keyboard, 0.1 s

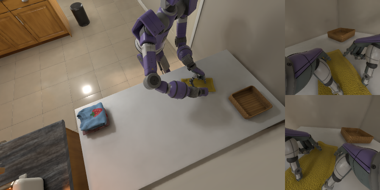R 366 1007 551, 1 90 44, 100 -1 -2, 72, tips 15 -12 123, 15 106 124, 6 44 74, -10 40 66. L 367 1005 628, 0 90 -44, -100 1 3, 72, tips 15 13 123, 15 -106 124, 6 -43 74, -10 -41 66. Base. Camera 1833, -8 88 47, 100 9 0

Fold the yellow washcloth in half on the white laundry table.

R> f1 x1 L> f1 x1
